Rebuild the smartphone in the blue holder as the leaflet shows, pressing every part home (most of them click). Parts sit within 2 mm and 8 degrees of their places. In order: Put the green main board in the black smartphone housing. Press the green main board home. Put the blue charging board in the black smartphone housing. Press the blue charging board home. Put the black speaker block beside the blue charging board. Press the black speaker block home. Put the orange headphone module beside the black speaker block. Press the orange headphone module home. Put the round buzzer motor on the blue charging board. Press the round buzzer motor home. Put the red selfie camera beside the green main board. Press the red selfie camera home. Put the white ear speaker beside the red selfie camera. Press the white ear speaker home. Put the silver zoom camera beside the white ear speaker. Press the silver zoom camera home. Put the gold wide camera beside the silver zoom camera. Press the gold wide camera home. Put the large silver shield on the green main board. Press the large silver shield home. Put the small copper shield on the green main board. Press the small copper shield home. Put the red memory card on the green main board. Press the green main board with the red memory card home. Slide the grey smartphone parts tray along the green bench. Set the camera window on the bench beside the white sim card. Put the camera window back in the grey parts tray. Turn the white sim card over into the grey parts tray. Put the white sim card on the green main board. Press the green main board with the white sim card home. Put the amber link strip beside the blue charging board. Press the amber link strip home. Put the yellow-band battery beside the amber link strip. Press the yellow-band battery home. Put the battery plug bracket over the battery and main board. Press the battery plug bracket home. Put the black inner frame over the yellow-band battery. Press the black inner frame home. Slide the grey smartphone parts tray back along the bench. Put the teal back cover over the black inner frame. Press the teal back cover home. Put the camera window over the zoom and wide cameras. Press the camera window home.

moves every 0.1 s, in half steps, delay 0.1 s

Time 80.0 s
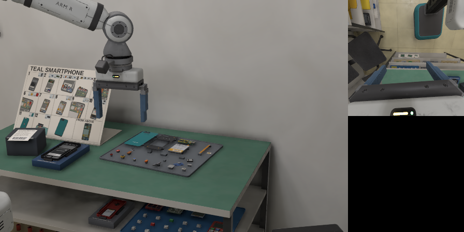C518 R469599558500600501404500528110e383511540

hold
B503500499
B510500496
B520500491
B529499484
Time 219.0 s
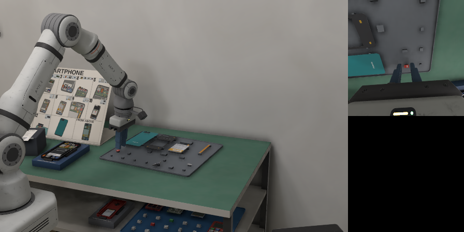C518 R452674696488599506453500412023e418554635

hold
hold
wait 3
R499510498
R499520498
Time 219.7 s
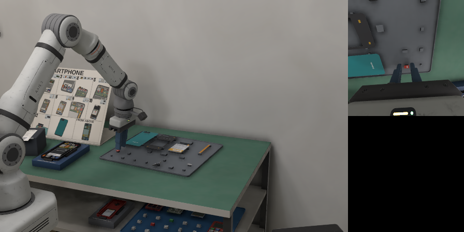C518 R452675696488599506453500412023e419555636

R500520500
R500514500
hold
hold
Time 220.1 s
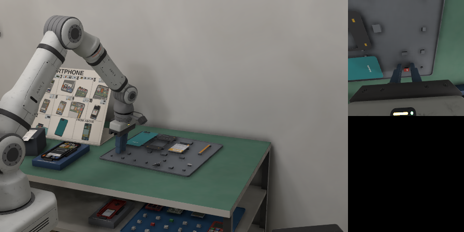C518 R451678696488599506453500412023e420556637

R500500500501500502491
hold
hold
hold
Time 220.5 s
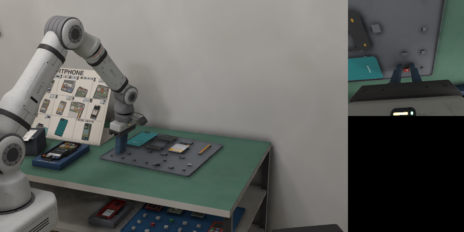C518 R452678696487599507453500412019e420556637

hold
hold
R502486499
R500470500
R497454499501500497500
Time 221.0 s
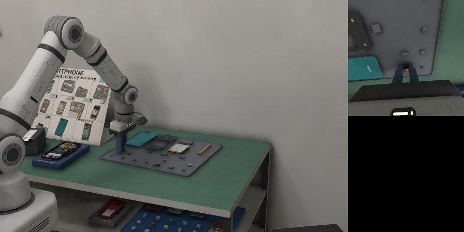C518 R452677696487599507453500412015e420556636

R488446500499498494500
R460452496492496484500
R431468495488496472500
R413482495485496464500
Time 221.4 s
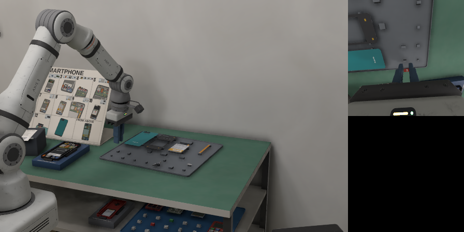C518 R448667696493600505455501411015e413550632

R406492496483494461500
R404498495481494460500
R405502494482494462500
R417504494484496465500
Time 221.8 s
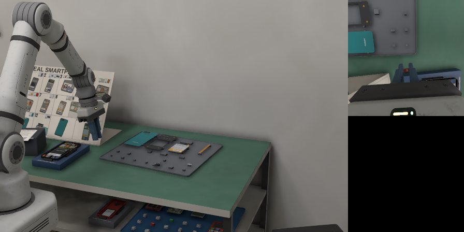C518 R428665694521597492458502409015e396545633

R429508494485498472500
R451516497490498480500
R476522498494498490500
R492522498
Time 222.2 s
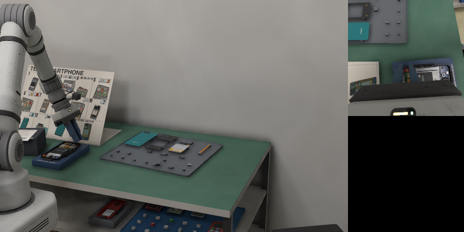C518 R412667694543589483461501408015e383548640

R497516499
R500508500
hold
hold
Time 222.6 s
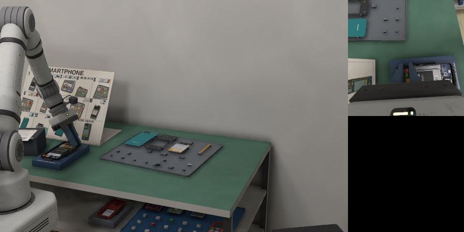C518 R412670693543588482462500408015e383549642

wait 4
R500502500
hold
hold
hold
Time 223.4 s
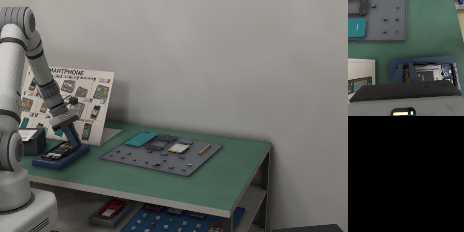C518 R412671693543589482461500408015e383549642

R499500498500502500504
hold
hold
R500496500
hold
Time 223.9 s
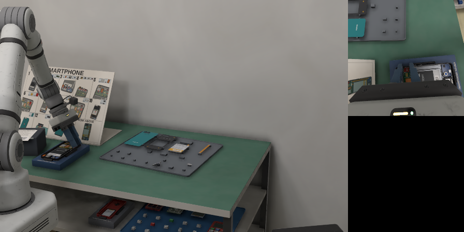C518 R411671693543588482461500408019e383549642

hold
hold
R500498500500500500493
R500496500502500503500
R494498501510500524500
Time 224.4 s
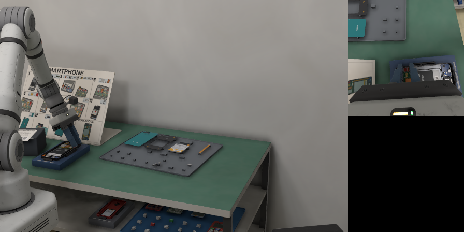C518 R411670693543589482461500408017e383549641

R486502504519500547495
R484504505524500558500
R486506508524498558497
R492508507516498537500
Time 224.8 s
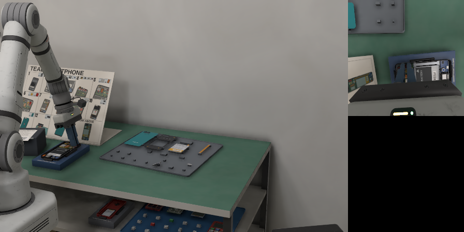C518 R409671694510599495461500408001e391545634

R498508504
R497510499501500502500
R500508500
hold
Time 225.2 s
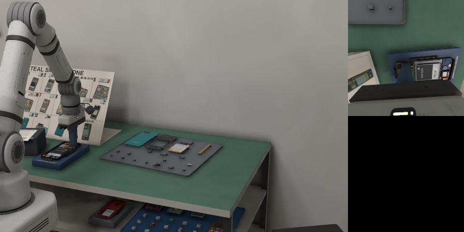C518 R408672695500600500462500408000e393545634

hold
R502492499
R502474499
R502450499
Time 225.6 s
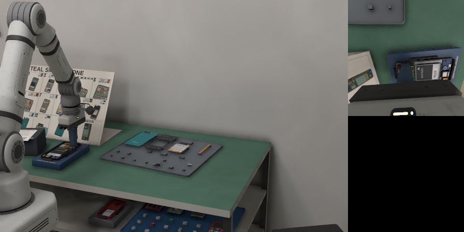C518 R408672695499600500462500408000e393545634

R504434495500504500540
R524432481500516500540
R546438465500528500540
R566450451500540500540
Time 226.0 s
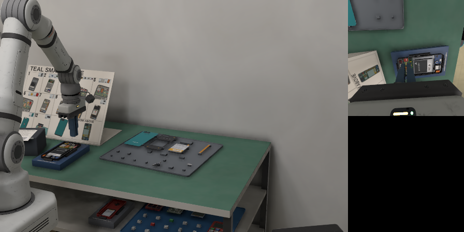C518 R410659693500600501457500410008e392540625

R578460443500548500540
R583464440499550498540
R584464437497550499540
R584464437498552501540
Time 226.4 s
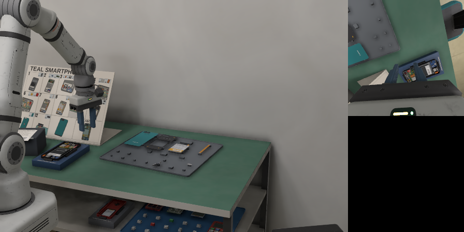C518 R426649682500600501430501429044e394536613

R585464439500552500540
R585466439499552498540
R582464438499550498538
R584464437497550499500
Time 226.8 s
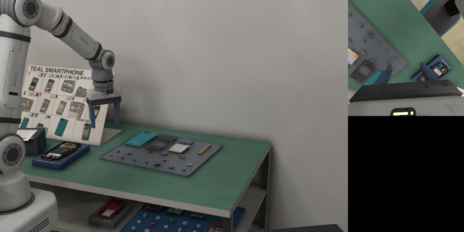C518 R447641667499600501406500465085e398534603

R585464439499552498500
R585466439499552498500
R585464439499550498500
R585466439498550501500
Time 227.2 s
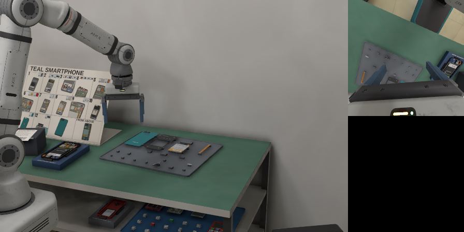C518 R462634655500600501400500498109e400533599

R581466441498550501500
R574470448499544498500
R560476456499536498500
R541484471499526498500
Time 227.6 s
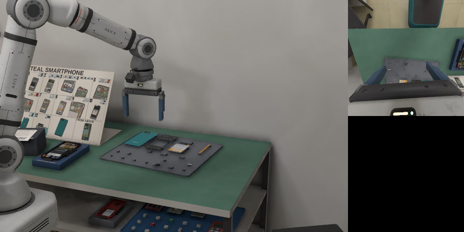C518 R481626641500600501407499537109e407535597

R526490482499516498500
R511494491
hold
hold
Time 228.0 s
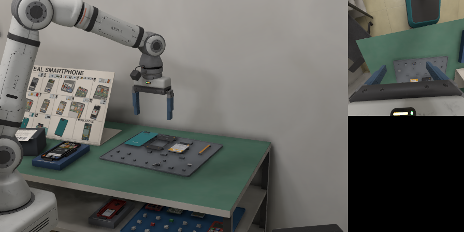C518 R486624637500600501411500546109e408535596

R500500500
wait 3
R503498482498500501500
R508498460
R517496431497502502500
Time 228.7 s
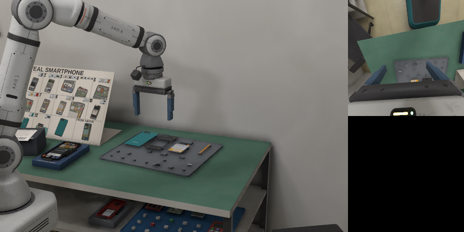C518 R487624633500600500411500546109e408535595

R522496409495504503500
R522496398493504504500
R521496396493502504500
R522496398493502504500
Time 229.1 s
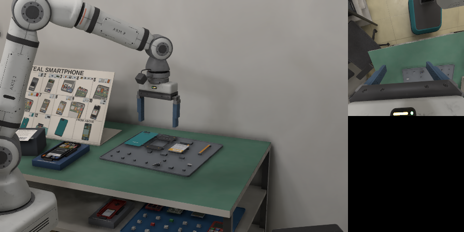C518 R491623615497600496412499548109e409534591

R524496397492502502500
R525494396492502502500
R524494397492502502500
R521496403492502502500
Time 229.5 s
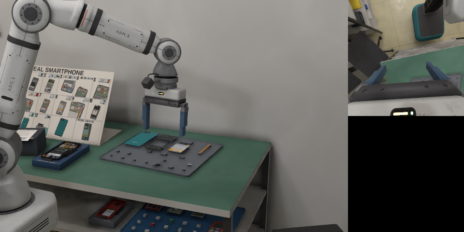C518 R497622590495599491413500550109e412535585

R519498416495502503500
R515498440497502502500
R509498462496500500500
R504498484
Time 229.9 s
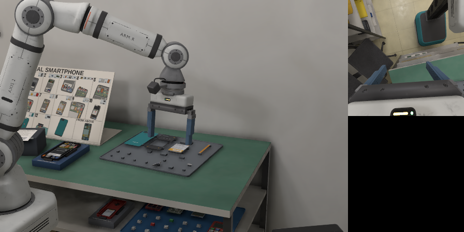C518 R500622577493599489414499551109e415536582

hold
hold
hold
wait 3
R499498491493500504500
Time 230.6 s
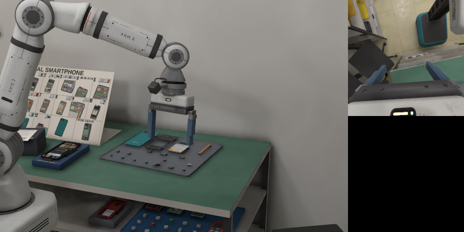C518 R500621575493599488414500550109e415536582

R501494478485500509500
R502488461473500517500
R502480445460500522500
R501478436453500526500
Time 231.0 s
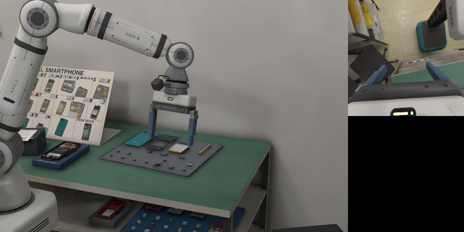C518 R500619569484595473414500550109e421539583

R500478434451500527500
R501482443456500524500
R501486455466500521500
R500490469476500515500
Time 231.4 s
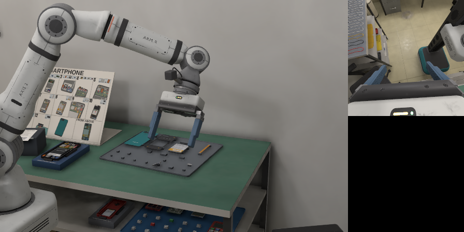C518 R500615556468577445414500551109e431544584

R499492479486500508500
R499496491493500504500
hold
hold
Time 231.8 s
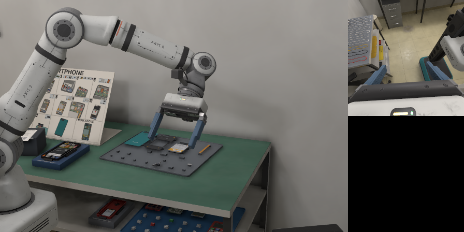C518 R500614553463570438414500551109e433545584

hold
hold
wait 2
R503506517503500498460
R507512538509500495460
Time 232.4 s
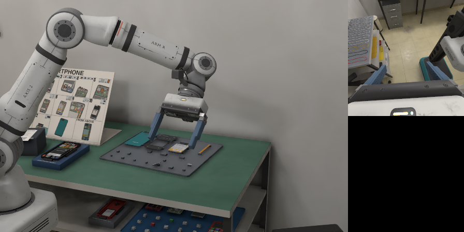C518 R500614553463570438414500551109e433545584

R512520565514500492460
R515526587517500490460
R519528596519500489460
R520530598521500488460
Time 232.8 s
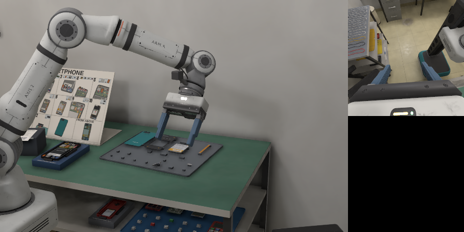C518 R502618566468577445414500551081e433546588

R520530598522500486460
R518530599523500488460
R518530599522500489462
R520530598521502488500
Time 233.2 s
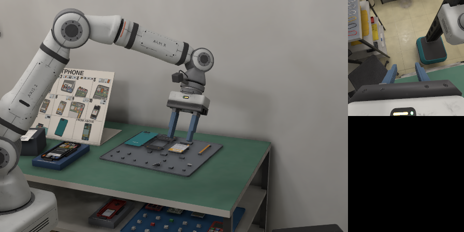C518 R507625590476588459414500550040e435547595

R520530598521502488500
R517532597522500489500
R518532599523500488500
R518530599522500486500
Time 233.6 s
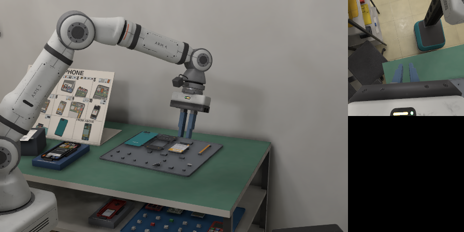C518 R511631609483594471414500551016e436549599

R520530598521500488500
R521532597522500489500
R521534597520500490500
R523536596517498490500
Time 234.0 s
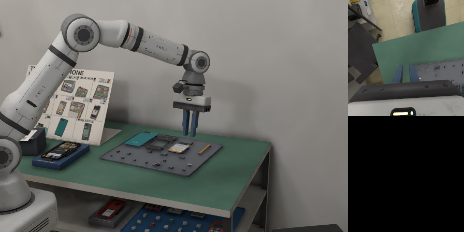C518 R515638630491599485414500551016e438552605

R526540597515498491500
R531546593514498492500
R533550590512498493500
R535554589509498495500
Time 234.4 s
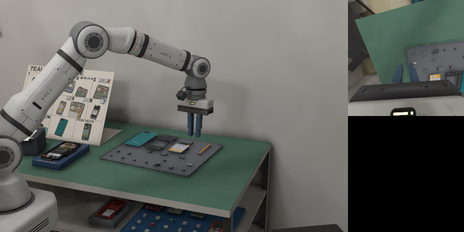C518 R521648653498600497413500550016e445562615

R539558584505496497500
R540562581
R538560570502496499500
R530554557
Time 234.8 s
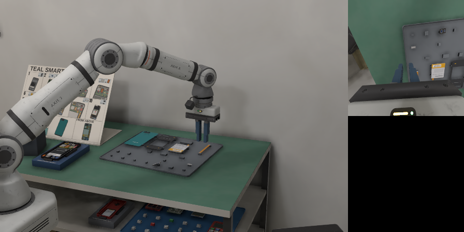C518 R528659669499600500412499548016e452574624

R519542535
R511532519
R508526509
R503526505
